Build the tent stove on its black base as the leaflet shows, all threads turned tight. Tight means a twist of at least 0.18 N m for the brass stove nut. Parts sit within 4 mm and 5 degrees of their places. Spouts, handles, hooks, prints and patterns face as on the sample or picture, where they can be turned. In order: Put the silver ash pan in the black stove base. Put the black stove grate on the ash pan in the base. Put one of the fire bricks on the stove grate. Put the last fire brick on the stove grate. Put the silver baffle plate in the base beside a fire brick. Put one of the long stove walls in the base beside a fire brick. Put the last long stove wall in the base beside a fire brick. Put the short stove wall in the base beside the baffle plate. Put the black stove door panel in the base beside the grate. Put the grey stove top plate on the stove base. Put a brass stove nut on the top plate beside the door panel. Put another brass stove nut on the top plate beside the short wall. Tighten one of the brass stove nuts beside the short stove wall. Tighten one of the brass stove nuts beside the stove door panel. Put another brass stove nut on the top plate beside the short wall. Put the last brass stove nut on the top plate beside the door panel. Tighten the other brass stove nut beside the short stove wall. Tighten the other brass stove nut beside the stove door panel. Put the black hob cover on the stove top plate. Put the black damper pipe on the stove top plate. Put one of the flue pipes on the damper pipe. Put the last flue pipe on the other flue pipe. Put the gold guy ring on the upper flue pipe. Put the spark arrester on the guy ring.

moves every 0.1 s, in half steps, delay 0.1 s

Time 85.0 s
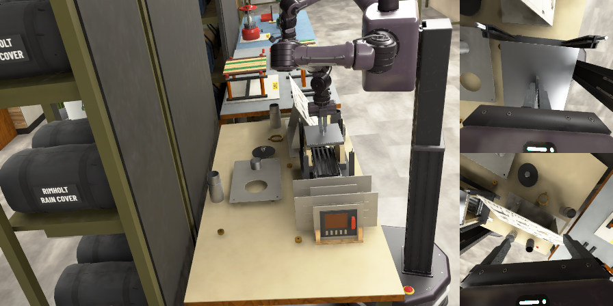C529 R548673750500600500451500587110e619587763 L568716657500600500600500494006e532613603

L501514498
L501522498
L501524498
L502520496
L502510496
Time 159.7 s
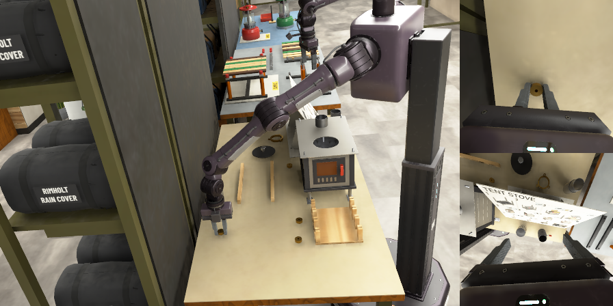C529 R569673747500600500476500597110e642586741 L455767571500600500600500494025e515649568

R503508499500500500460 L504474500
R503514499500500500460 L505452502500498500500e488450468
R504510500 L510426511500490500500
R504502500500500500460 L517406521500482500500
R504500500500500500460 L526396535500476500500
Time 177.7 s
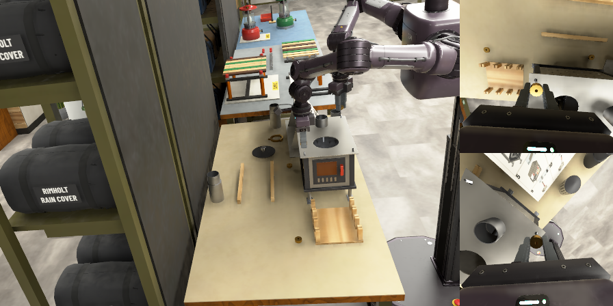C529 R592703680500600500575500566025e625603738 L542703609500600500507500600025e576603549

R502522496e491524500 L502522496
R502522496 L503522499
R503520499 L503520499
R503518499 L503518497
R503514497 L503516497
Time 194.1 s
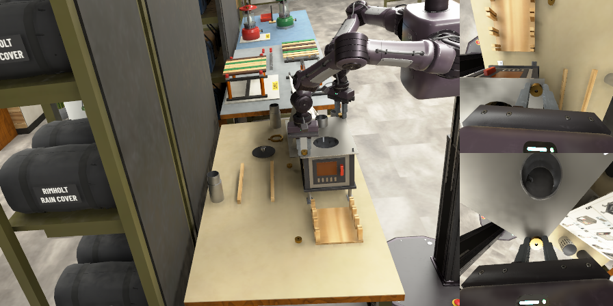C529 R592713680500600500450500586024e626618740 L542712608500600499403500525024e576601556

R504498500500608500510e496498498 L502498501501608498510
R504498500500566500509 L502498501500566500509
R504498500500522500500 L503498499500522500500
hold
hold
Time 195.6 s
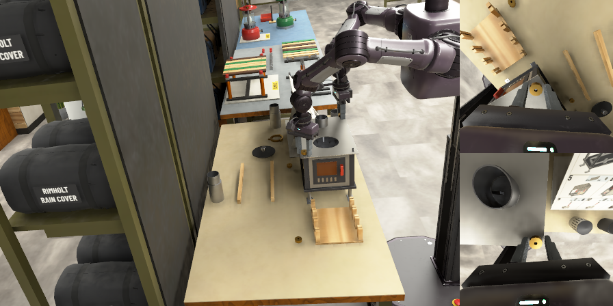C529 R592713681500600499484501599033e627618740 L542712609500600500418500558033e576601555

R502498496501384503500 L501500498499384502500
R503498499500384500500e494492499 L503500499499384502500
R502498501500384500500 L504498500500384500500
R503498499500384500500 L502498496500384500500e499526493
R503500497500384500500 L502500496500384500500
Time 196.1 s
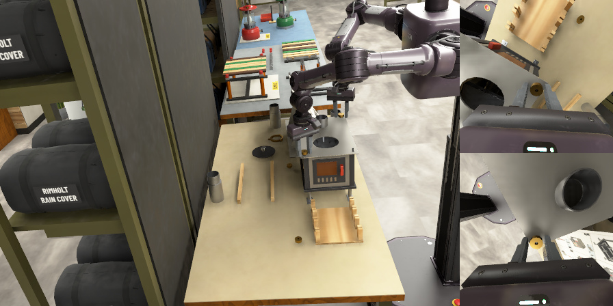C529 R592713681500600500404500529033e626617740 L542712609500600500412500452033e575611550

R502500496500384500500e491494496 L503498499500384500500
R501498498502384501500 L503498499500384500500e498518499
R501498498501384503500 L502500496499386502500e500502504
R503498499499384502500 L503500497499386502500e498500504
R503498499500384500500 L503498499500384500500e498504504
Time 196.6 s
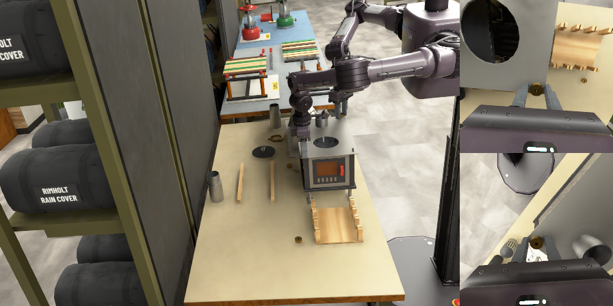C529 R592713681500600500432500426033e625616740 L542713609500600500505500400033e575616548

R503498497500384500500 L503498499500384500500e498496505
R502498496500384500500 L503498497500384500500e498498504
R501498498500384500500 L503498497500384500500e498498504
R501498498500384500500 L502500496500384500500e498502504
R503498499500384500500 L503498499500384500500e498504504
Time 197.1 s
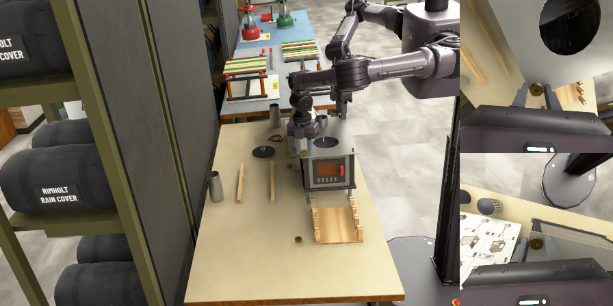C529 R592713681500600500537500407033e625614739 L542712609500600500592500461033e575615548

R504500500500384500500 L503498499500384500500e498504504
R503498497500384500500 L503498499500384500500e498506504
R502498496500384500500 L503500499500384500500e499502506
R501498498500384500500 L502500496500384500500e498502504
R501498498499392502467 L502498496500392500467e500500504
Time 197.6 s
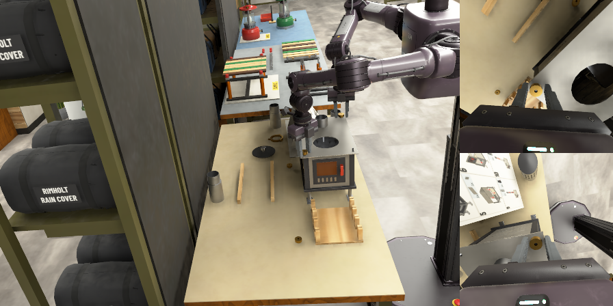C529 R592713681500600500600500493033e624612739 L542712609500600500575500566033e575616548

R503498497500434500500 L503498497500434500500
R503500499500478500500 L503498499500478500500
R503500499
hold
hold
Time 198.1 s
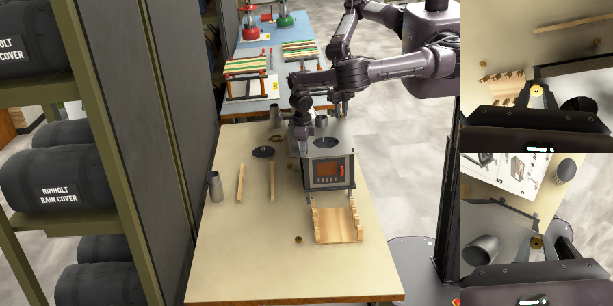C529 R592713680500600499590500544025e624611739 L542712609500600500532500595025e575616548

hold
hold
R503498499500550500500 L501498498502550501500e499484506
R503498499500600500500 L501498498502600501500
R503498499500614500500 L501498498500614500500
R503498499500616500500e496504498 L501498498500616500500e501470518
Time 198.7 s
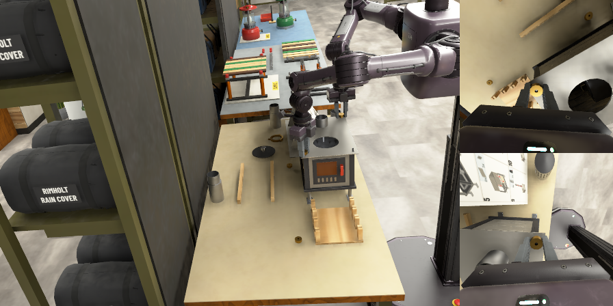C529 R592713680500600500600500496024e624612739 L542712609500600500573500568024e575613549

R503498499501616498500 L501498498502616501500
R503498499501616498500 L501498498502616501500
R503498499500616500500 L501498498500616500500e503466523
R503498499500616500500 L501498498499616502500
R503498499500616500500e498502499 L501498498501616503500e503480519
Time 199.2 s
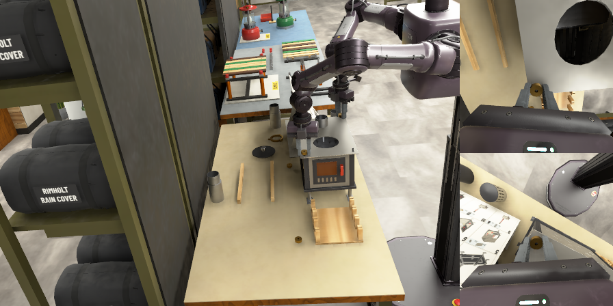C529 R592713680500600500540500408024e625614739 L542713609500600500593500464024e576604554

R503498499500616500500 L501498498502616501500e501490512
R503498499500616500500 L501498498500616500500e499500506
R503498499500618500500 L501498498500616500500e499504502
R503498499500618500500 L501498498502616501500e499504502
R503498499500616500500 L501498498502616501500e499504502
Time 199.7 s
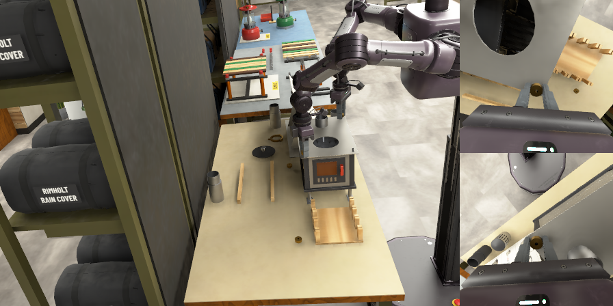C529 R592713680500600500444500417024e625615740 L543713609500600500520500402024e576601556

R503498499500616500500 L501498498502616501500e499502502
R503498499500616500500 L501498498502616501500e499502502
R503498499500616500500 L501498498502616501500e498506504
R503498499500616500500 L500498500502616501500e499506502
R503498499500616500500 L500498500502616501500e499504502
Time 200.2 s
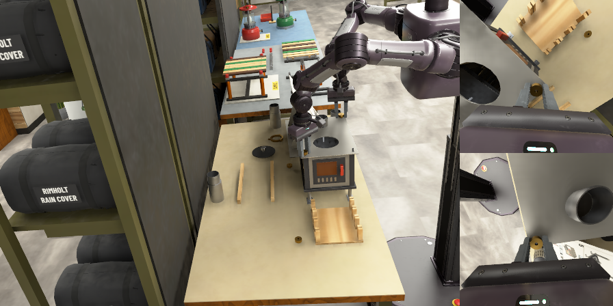C529 R592713680500600500403500526024e626617740 L542713609500600499414500449024e576601556

R503498499500616500500 L500498500502616501500e499502502
R503498499500616500500 L501498498500616500500e499504502
R503498499500616500500 L501498498500616500500e498506504
R503498499500616500500 L503498499501616498500
R503498499500608500510 L503498499501608498510
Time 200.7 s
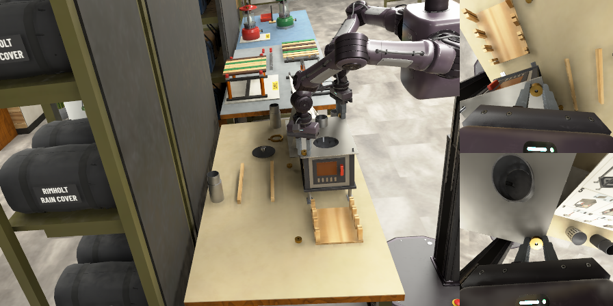C529 R592713680500600500481500598024e626618740 L542713609500600500417500555024e576601556

R503498499500568500508 L503498499500566500509
L503498499500522500500
hold
hold
hold
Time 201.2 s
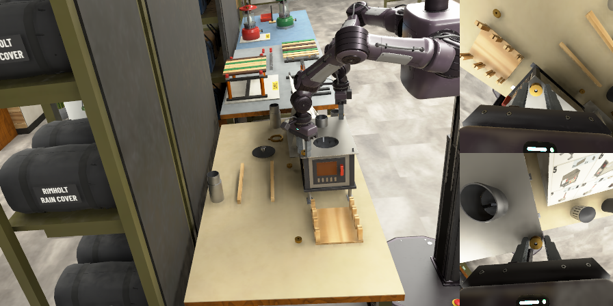C529 R592713681500600500521500598032e627620740 L542713609500600500446500584033e577597558

hold
hold
R503498499500452500500 L501498498500452500500
R503498499500404500500e495494498 L501498498500402500500
R502498496499388502500 L502500496500388500500
R502498496499386502500 L503500497500388500500
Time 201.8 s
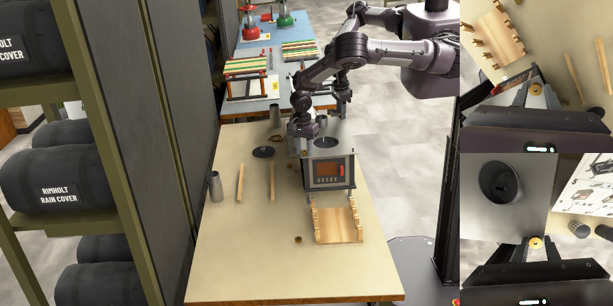C529 R592713681500600500485500599032e627619740 L542712609500600500419500558033e576601556

R503500497502386501500e491494496 L503498497499386502500
R503498499502386501500 L503498497499386502500
R501498498500388500500 L502500496500388500500
R503498499500388500500e492490499 L501500498500388500500
R503498499500386500500 L503498499500386500500
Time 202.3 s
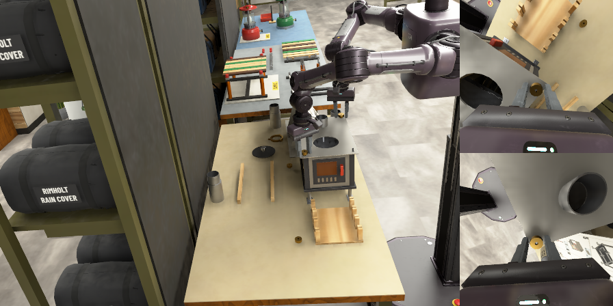C529 R592713681500600500402500522032e626618740 L542713609500600500416500446033e575610551

R501498498500386500500 L503498499500386500500
R502500496500386500500 L503500497499388502500e499522497
R502498496499386502500 L502500496499388502500e499508502
R503498499499388502500 L503498499500388500500e499500506
R503498499502388501500e491492496 L503498499500386500500e497504503
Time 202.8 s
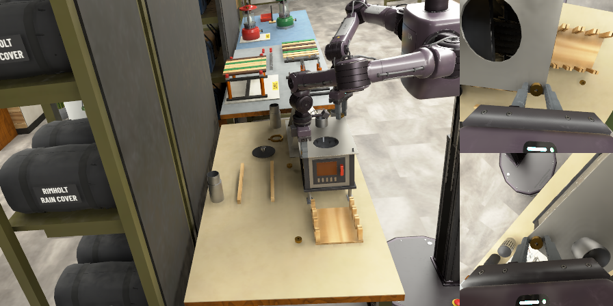C529 R592713680500600499428500430032e626616740 L542713609500600500499500400033e575616548

R503498499502386501500 L503498499500386500500e497500503
R501498498500386500500 L502500496500386500500e497500503
R502500496500388500500 L502500496500388500500e498500504
R502498496500388500500 L503498497500388500500e498498504
R503498499500386500500 L503496499500386500500e498502504
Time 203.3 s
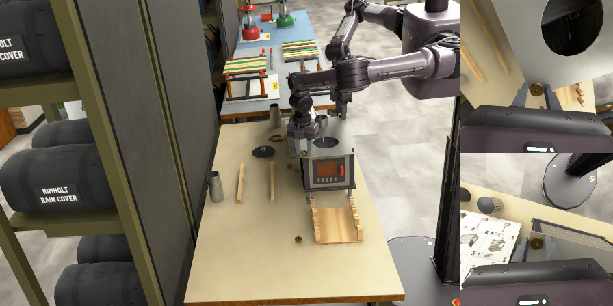C529 R592713680500600500539500408032e625614739 L542713609500600500593500463033e575616548

R503498499500386500500 L503498499500386500500e498502504
R503498499500386500500 L503500497500386500500e499506502
R503498499500386500500 L503498499500388500500e498502504
R502498496500388500500 L503500497500388500500e500502504
R502498496500388500500 L502500496500386500500e500500504
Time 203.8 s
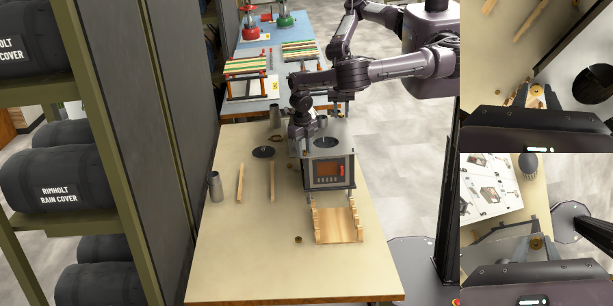C529 R592713681500600500600500492032e624612739 L542713609500600500576500566033e575616548

R503498499500386500500 L502498496500386500500
R503498499500394500467 L503498499500394500467
R503498499500436500500 L503500499500434500500
R501500498500478500500
hold
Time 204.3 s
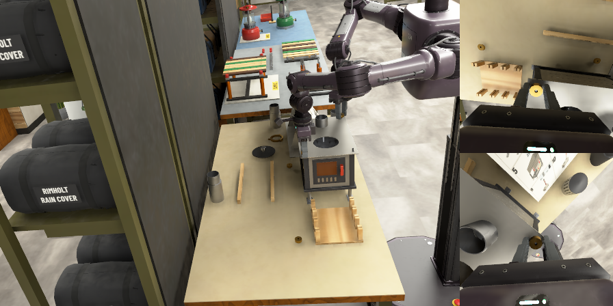C529 R592713680500600500573501569025e624611739 L542713609500600500501500600025e575620547

hold
hold
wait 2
R503500499500546500500e496500498 L503498499500546500500
R503500499500592500500 L503498499500590500500
R503500499500604500500 L503498499500604500500e497470512
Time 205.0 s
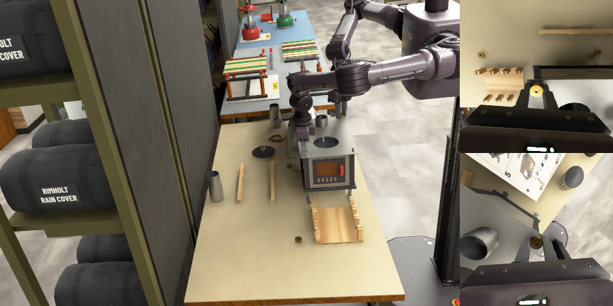C529 R592713680500600500587500549024e624611739 L542713609500600500526500597024e575619548

R503500499500606500500 L503498499500606500500
R503500499500606500500e496504498 L503498499500606500500
R503500499500606500500 L503498499500606500500
R503500499500606500500 L501498498500606500500
R503500499500606500500 L501496498500606500500e502470516
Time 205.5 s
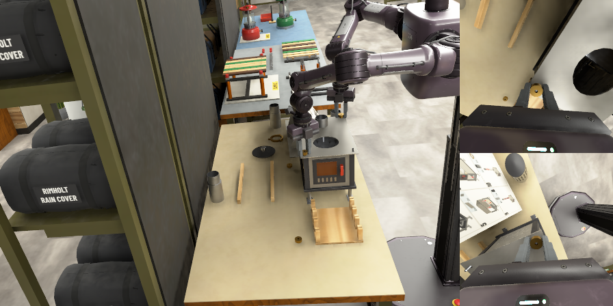C529 R592713680500600500592500461024e624613739 L542713609500600500592500538024e575611550

R503500499500606500500e498502499 L501496498500606500500
R503500499500606500500 L501496498500606500500
R503500499500606500500 L501496498500606500500
R503500499500606500500 L501496498500606500500e501488512
R503500499500606500500 L501496498500606500500e499502506
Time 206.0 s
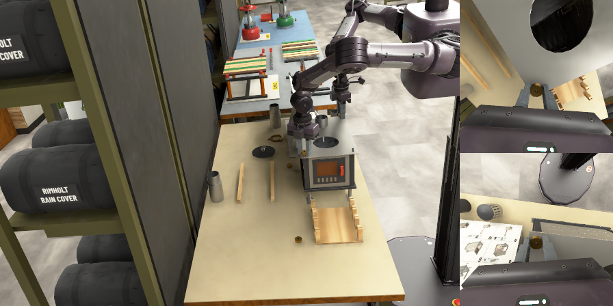C529 R592713680499600500504500400024e625615740 L543713609500600500574500433024e576603554

R503498499500606500500 L501496498500606500500e499502506
R503498499498608499500 L501496498500606500500e499500506
R503498499498608499500 L501496498500606500500e499504502
R503498499500606500500 L501496498500606500500e499506502
R503498499500606500500e497502497 L501496498500606500500
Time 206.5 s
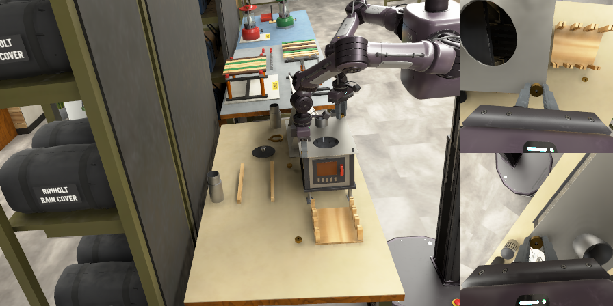C529 R592713680500600500417500445024e626616740 L543713609500600500481500402024e576603554

R503498499500606500500 L501496498500606500500e499500506
R503498499500608500500 L500496500500606500500e498510499
R503498497500608500500 L501496498502608501500e499504502
R503498497500606500500 L503496497502606501500e499502502
R503498497500590500500 L503498497500590500500
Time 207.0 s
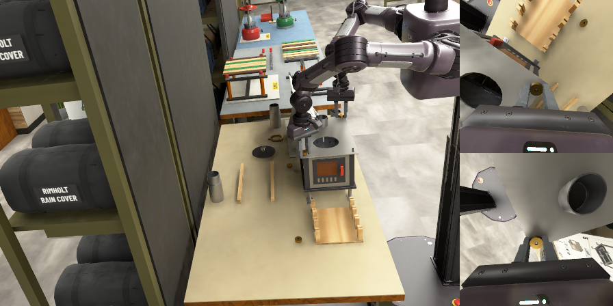C529 R592713681500600500405500532025e626617740 L542713609500600500411500455025e576603555

R503500497500572500500 L502498496500572500500e499504502
R503500499501564498500 L502498496500564500500
R503500499501562498500 L502498496500562500500e499504502
R501500498500562500500 L501498498500562500500
R501498498500562500500 L501498498500564500500
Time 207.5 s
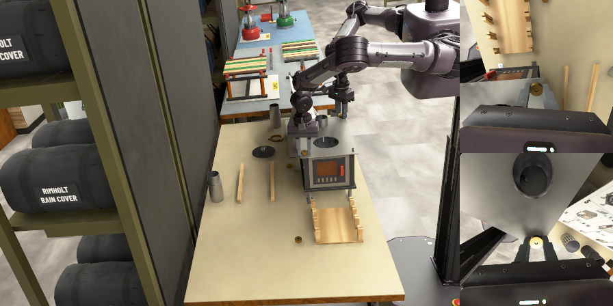C529 R593713681500600500448500586025e626619740 L542713609500600500403500523025e576603554

R501498498500564500500 L501498498500564500500
R501498498500558500500 L501498498500558500500
R501498498500536500500e496494500 L503498499500534500500
hold
L501498498502504501500
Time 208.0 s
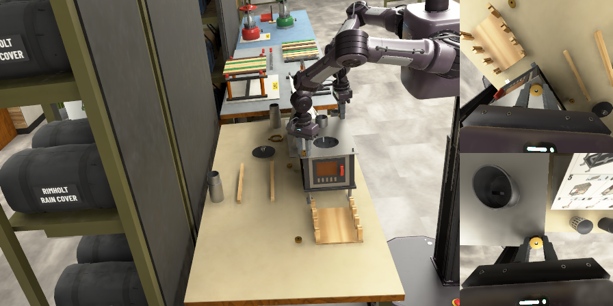C529 R592713680500600500496500600024e627619740 L542713609500600499425500567024e577599557

hold
hold
R501498498499502502520 L501498498500504500520
hold
hold
hold
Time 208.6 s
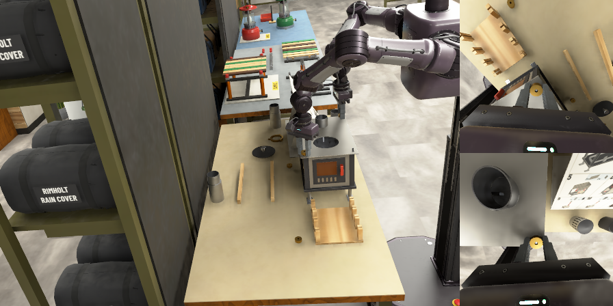C529 R592713680500600499497501600025e627619740 L542713609500600500426500568024e577599557

hold
hold
hold
hold
hold
R503478499 L503478499
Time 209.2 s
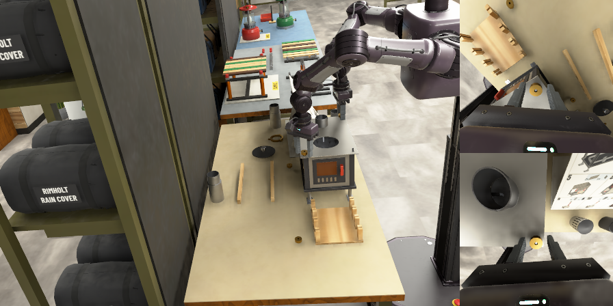C529 R592713681500600499497501600044e627619741 L542713609500600500427500568044e577599557

R498454499502496501506 L503456497500494500500
R478444499502476501500e486470492 L503446493500470500500
R452446499501454498500e468454484 L505446485500446500500
R421454500501438498500e454444475 L500444470502426501500
R397464500500430500500e443444462 L501444454500412500500
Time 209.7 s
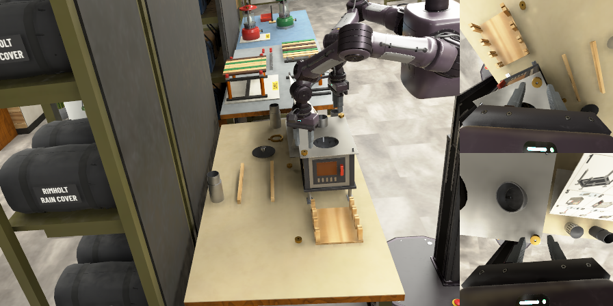C529 R587702681500600500479500598044e625612739 L543702608500600500414500551044e578594553

R393468501500428500500e441458456 L501450439500406500500
R401470502502432501500e445470456 L504460432500406500500
R420476502501446503500 L506466428500406500500
R445482502499460502500 L506468428500406500500
R473490501500478500500 L506468428500406500500
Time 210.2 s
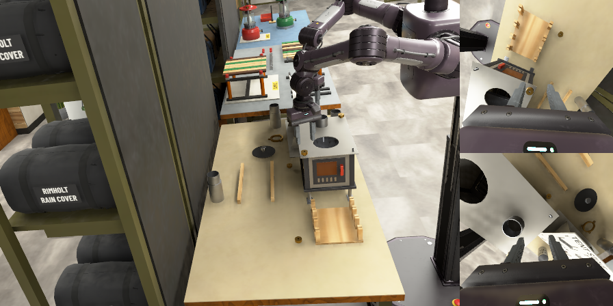C529 R559694682500600500426500567050e611601729 L542689591500600500406500465044e583592534

R494496499 L504470427500406500500e526498450
R503500499 L503472425498406499500e528492458
L503472425498406499500e529492460
L504472427500406500500e533482464
L504470427500406500500e533490464
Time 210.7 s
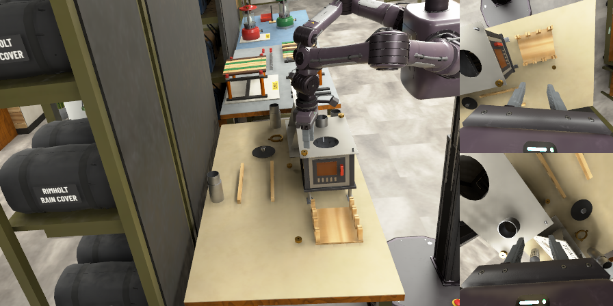C529 R556693682500600500419500559050e609601727 L543681571500600500471500404044e592592518

L504470427500406500500e532492468
L503472429500408500500e529490474
L503474438500420500500e523498477
L502480451500436500500e516504483
L501488472498464499500
